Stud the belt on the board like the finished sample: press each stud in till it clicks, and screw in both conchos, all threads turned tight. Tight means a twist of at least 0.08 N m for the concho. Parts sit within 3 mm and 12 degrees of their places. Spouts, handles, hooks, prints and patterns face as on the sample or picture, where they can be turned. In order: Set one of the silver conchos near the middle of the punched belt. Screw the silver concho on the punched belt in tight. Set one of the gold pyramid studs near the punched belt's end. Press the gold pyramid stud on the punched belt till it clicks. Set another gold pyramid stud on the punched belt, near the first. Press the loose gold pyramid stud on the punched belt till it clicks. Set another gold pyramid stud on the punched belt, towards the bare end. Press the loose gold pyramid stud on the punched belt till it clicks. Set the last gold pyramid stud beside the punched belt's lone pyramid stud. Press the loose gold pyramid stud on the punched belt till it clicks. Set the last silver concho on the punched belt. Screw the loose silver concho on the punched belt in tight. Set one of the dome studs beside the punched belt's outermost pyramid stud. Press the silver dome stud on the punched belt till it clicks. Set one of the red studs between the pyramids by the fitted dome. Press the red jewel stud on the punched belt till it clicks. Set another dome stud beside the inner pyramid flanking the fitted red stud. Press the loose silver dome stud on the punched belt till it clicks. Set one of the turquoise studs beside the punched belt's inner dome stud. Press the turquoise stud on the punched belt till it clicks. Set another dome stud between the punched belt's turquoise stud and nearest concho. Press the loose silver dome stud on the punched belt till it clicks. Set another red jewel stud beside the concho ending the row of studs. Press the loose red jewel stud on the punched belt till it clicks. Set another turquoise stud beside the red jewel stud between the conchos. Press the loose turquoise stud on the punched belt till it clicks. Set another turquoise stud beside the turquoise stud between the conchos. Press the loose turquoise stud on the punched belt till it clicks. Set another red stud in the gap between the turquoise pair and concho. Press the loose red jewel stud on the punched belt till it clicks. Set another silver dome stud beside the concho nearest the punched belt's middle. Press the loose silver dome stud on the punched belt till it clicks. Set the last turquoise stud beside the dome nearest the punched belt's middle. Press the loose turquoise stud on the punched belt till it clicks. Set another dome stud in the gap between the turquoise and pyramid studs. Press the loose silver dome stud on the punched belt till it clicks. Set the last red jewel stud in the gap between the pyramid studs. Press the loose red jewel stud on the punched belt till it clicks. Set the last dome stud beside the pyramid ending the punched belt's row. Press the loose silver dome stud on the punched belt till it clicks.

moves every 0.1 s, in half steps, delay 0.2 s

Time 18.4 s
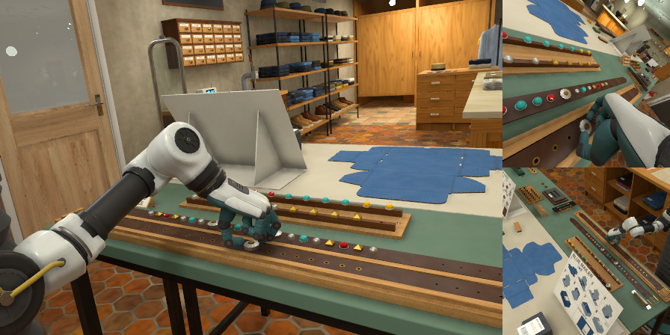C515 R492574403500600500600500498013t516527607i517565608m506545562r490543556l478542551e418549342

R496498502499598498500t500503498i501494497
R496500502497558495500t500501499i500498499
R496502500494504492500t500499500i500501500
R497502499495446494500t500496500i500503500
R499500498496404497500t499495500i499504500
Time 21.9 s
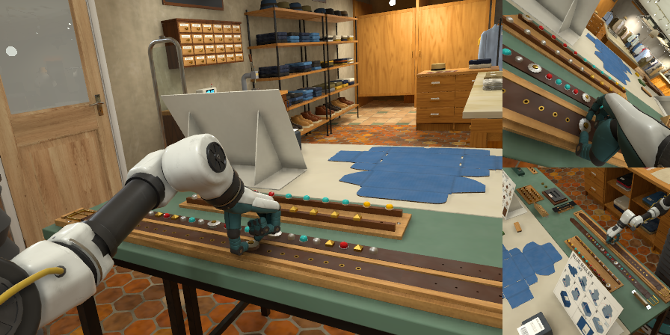C515 R492575403504600504571495570012t517527607i518565608m506544568r490541561l479541555e433540316

R495500503497612499500
R495500503497614499500
R495500504497614499500
R497500504500614500500
R497500504500604500500t500502499i500496499
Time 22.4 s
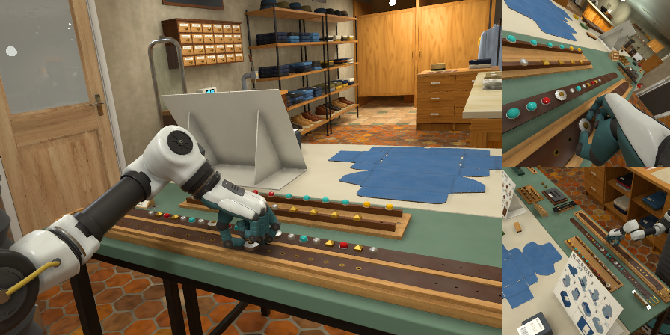C515 R491575403505600499599495484012t517527607i518565608m506544567r490542560l478541554e414549345

Rt500501500i500499500
R499500503497506499500t500499500i500501500
R500500500498446501500t501496500i500503500
R500500500498404501500t501495501i500505500
R499498498500382500500t500497500
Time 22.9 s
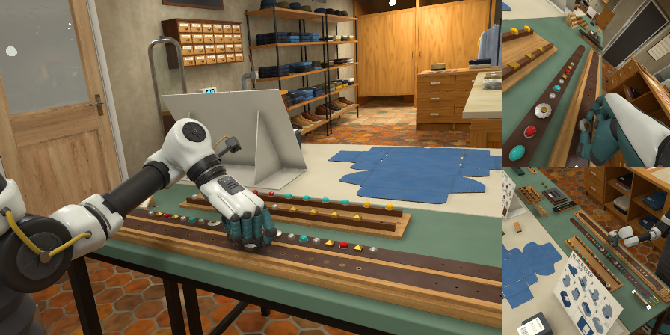C515 R491575403505600497580494440013t516527607i518566608m506544567r490542560l478541554e418546362

R499496498500378500500m500500503r500500502l500500502
R500494500502378499500m500500505l501498503
R501494502502378499500m500500505
R499496503500382500500m500500504r499500502l500499503
R498496505500390500500l500500502
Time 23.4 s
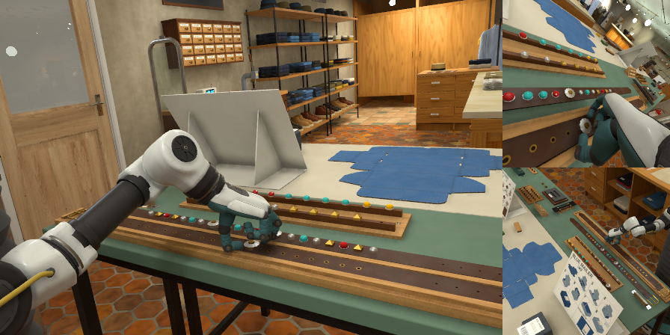C515 R492575403505600501594495533019t517523607i518570608m506544571r490542562l479539556e417549337

R498496505501396502500r500500502
R498496505501402502500r500500502l500500501
R499496503501404502500
R499496503501406502500r500499501
R502496504501406502500i499500499r500499501
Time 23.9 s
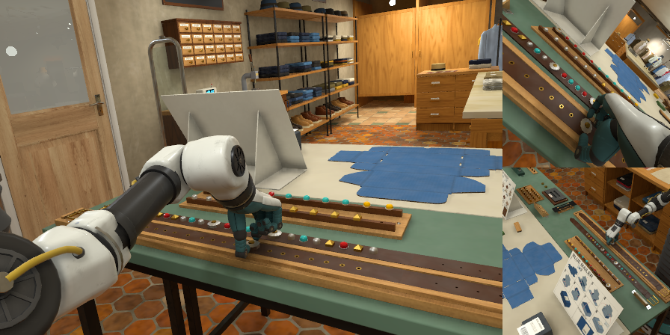C515 R492575404502600504534496594019t517523607i518570608m506544574r490541565l479539559e442534311

R500496504501404502500
R500496504501400502500
R497494504501404502500t501505500i501495500m500500501
R495494504501428502500
R495494504501456502500t500504500
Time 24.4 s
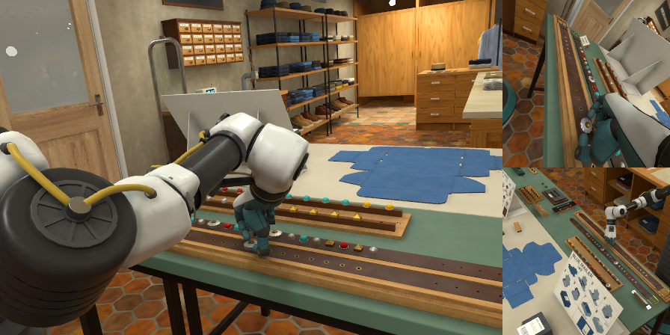C515 R492575404499600504455496589018t517523607i517570607m506544574r490540566l478539559e457525317

Rt499498500i500495500
R497496499500494500500i500499500
Rt499502499i500498499m500500498r500500499l501500499
Ri500498498m500500497r500500497l501501498
Rt501504499i501496499m500500497l501500497
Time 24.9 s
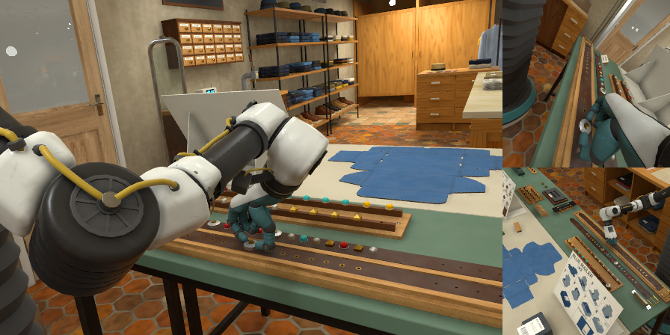C515 R492575404497600504432495573014t517525607i518565608m506544574r490540566l478539559e459527328

Rt501504499i501495499m500500497r500500497
R498498501500510500500t501504498i501494498m500500497r500500497l500500498
R500498500498548501500t501505498i501493498m500500497l500500498
R499500498498586501500t500506497i501493497m500500497r500500497l501501498
R498500496500602500500
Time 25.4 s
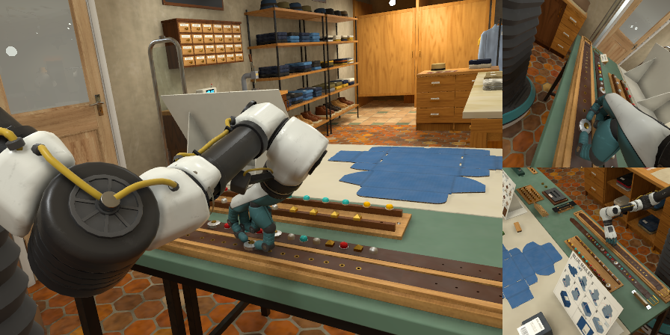C515 R492575404497600504436495576012t518527607i518565608m506544569r490540561l479539556e459527328

R496500497502600499500m500500497r500501497l500501498
R497498499502596499500
R496498502502594499500m500500497r500501498l500501498
R496498502501596497500
R496498502499598498500
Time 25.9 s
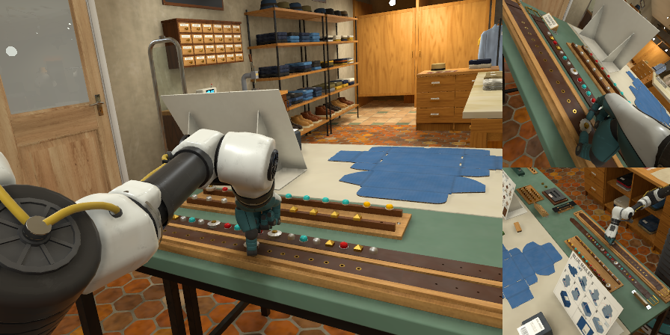C515 R492575404500600505511495599012t517527607i518565608m507544565r490541558l479540553e452526309

R498498501499600498500m500501499r499501499l500501499
R498498501499606498500
R498498501499612498500
R496498502500614500500
R496498502499614498500
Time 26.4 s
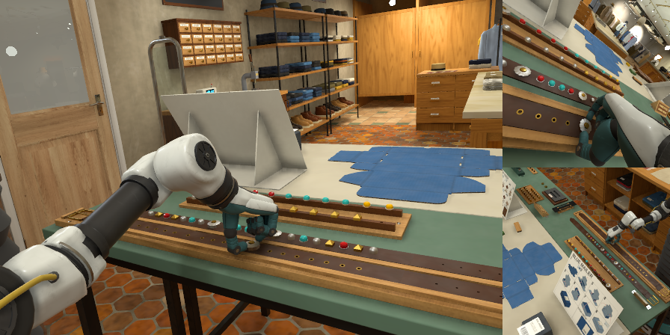C515 R492575403504600503582495558013t517527607i518565608m507545563r490542556l478542551e428543320

R496498502499614498500
R496498502497614499500
R496498502498614501500
R495498503498606501500t500504498i501494498
R496498502499562498500t500501499i500498499
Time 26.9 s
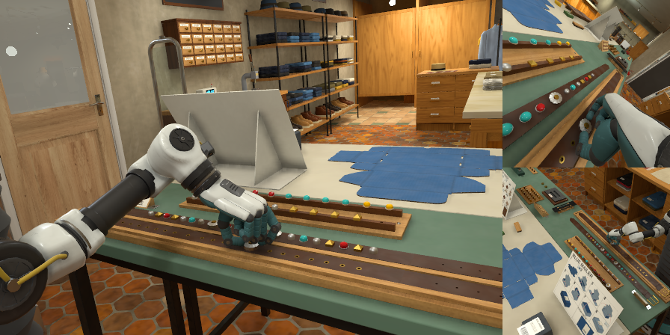C515 R491575403505600498594495467013t517527607i518565608m507545563r490542556l478542551e414549351

R496498502499508498500t500499500i500501500
R497498499500448500500t500496500i500503500
R499498498498406501500t500495501i500504500
R501498497498382501500t500497500
R502496499500378500500i500502500m500499505r500498503l500499501
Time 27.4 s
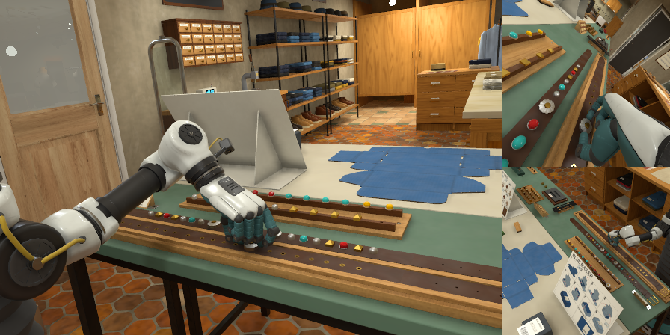C515 R491575403505600497588495453016t517525607i517567608m507545563r490542556l478542551e416547360

R500494500502376499500m500500506r500498506l501498505
R499496503502380499500m500500506r500500505l500499504
R499496503500384500500m500500506r500500503l501498504
R500496504501388502500t500501500m500499505r500500502l501498503
R499496503501396502500r500500502l501499503
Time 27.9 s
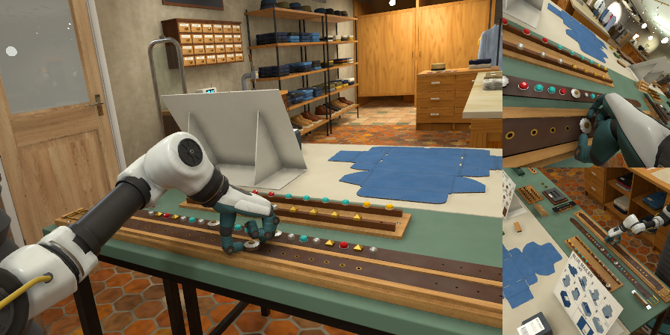C515 R492575403505600502586495551019t517523607i517570608m507544570r490541562l478540555e421547330

R499496503501402502500r500500502l500500503
R497496504501406502500r500500502l500500501
R500496504501406502500r500500502l500500501
R500496504501406502500
R502496504501404502500m500500501
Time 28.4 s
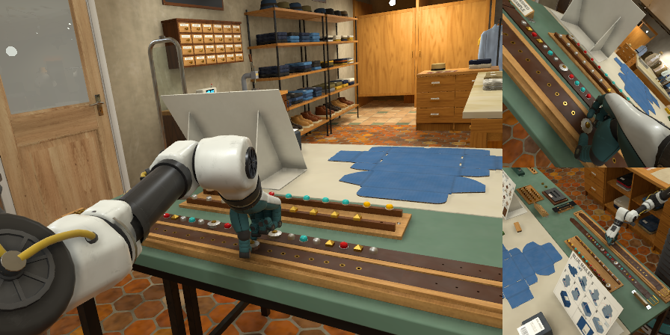C515 R492575404502600504518496598018t517524607i517570608m506543574r490540565l479539559e446530309

R500496504501400502500
R498494505501404502500t500505500i500495500
R495494504501430502500
R496494502501458502500i500495500
R497496499498488501500t500498500i501495500
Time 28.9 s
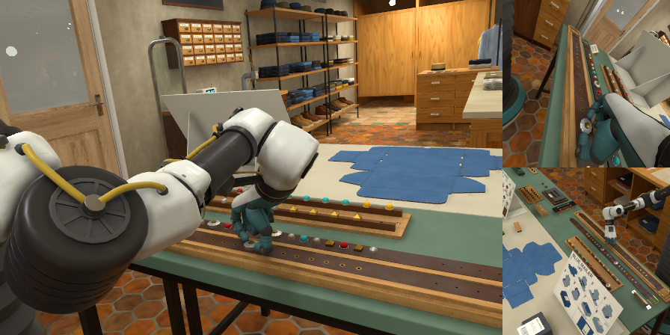C515 R492575404498600504442495582014t517526607i517567608m506543574r490541566l478539559e458526321

R497496499498514501500t499499499i500498499
R499500498498552501500t500502498i501497498m500500498r500500499l500501499
R501500497500584500500t500504498i500498498m500500497r500500497l501501498
R498498496499598498500t501505499i500496499m500500497l501500497
R496498497502596499500m500500497r500500497l501500497
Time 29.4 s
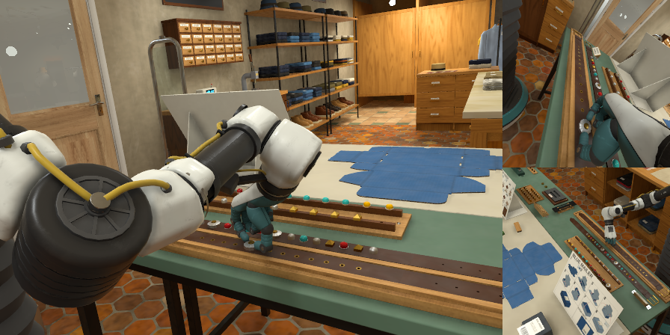C515 R492575404497600504451495587013t517526606i518565607m507543573r490541565l478539559e459526323

R496498500502594499500t501504499i501493498m500500497r500500497
R496498502502592499500t500505498m500500497l500500498
R496498502500594500500i501493497m500500497r500500497l500501498
R498500501500598500500
R498500501499602498500t501505498m500500497r500501497l500501498
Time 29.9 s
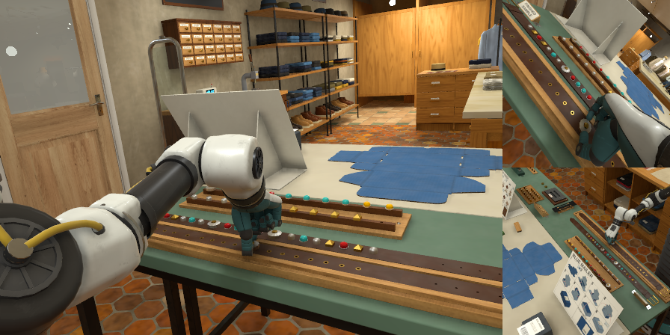C515 R492575404501600505528495596012t517527607i517565608m507543568r490540561l479539555e448528308

R498498501499606498500
R496500502499610498500m500500497r500501498l500501498
R496500502499614498500
R496500502499614498500
R496500502499614498500m500501499r500501499
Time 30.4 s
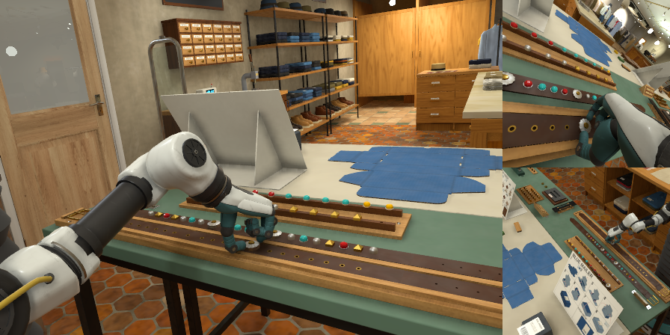C515 R492575403505600502592495540012t517527607i517565608m507544564r490542557l478541552e423546327

R496500502498612501500
R497500504498612501500
R497498504497604499500t500504498i501494497
Rt500501499i500498499
R498498501500508500500t500499500i500501500
